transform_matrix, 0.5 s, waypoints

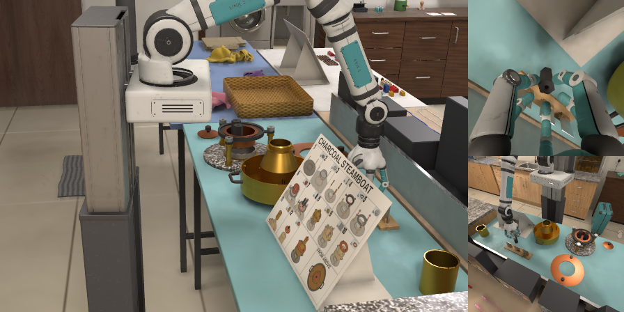R 601 43 96, 0 0 -100, 4 100 0, 45, tips 0 -31 147, 30 -10 147, 18 25 147, -18 25 147, -29 -9 147. Base. Camera 137 -1436 847, 6 92 -39, 100 -6 2
matrix: -0.999 0.036 0.000 0.601 0.036 0.999 -0.001 0.043 -0.001 -0.001 -1.000 0.096; gripper: 0.045; thumb: 0.000 -0.031 0.147; index: 0.030 -0.010 0.147; middle: 0.018 0.025 0.147; ring: -0.018 0.025 0.147; little: -0.029 -0.009 0.147
base: 0.000 0.000 0.000

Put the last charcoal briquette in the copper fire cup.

matrix: -1.000 0.028 0.001 0.601 0.028 1.000 -0.002 0.044 -0.001 -0.002 -1.000 0.084; gripper: 0.037; thumb: 0.000 -0.026 0.147; index: 0.024 -0.008 0.147; middle: 0.015 0.021 0.147; ring: -0.015 0.020 0.147; little: -0.023 -0.007 0.147
